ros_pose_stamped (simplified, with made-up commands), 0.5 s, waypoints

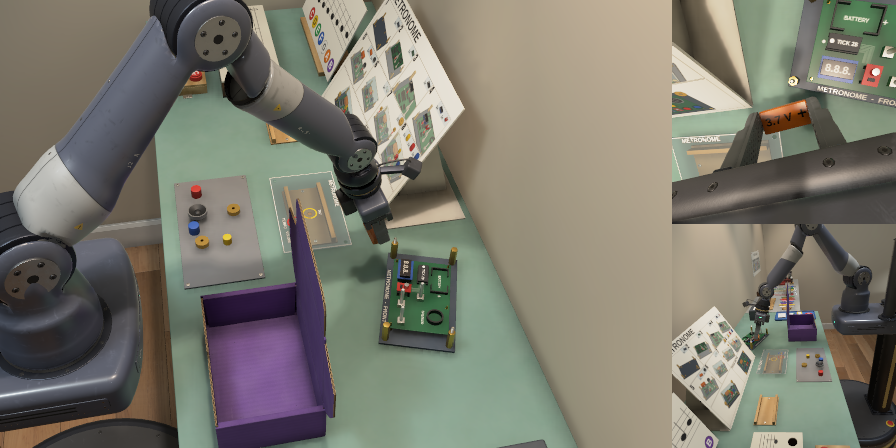R 577 176 90, 29 13 -95, 13 -99 -9, 49. Base. Camera 290 -728 1054, 16 68 -71, 98 -21 3
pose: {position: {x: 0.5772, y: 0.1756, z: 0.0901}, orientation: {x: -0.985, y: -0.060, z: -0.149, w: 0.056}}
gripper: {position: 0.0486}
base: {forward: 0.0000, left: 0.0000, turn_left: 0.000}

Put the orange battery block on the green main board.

pose: {position: {x: 0.6584, y: 0.0994, z: 0.0824}, orientation: {x: -0.978, y: 0.115, z: -0.175, w: -0.003}}
gripper: {position: 0.0387}
base: {forward: 0.0001, left: 0.0000, turn_left: 0.000}
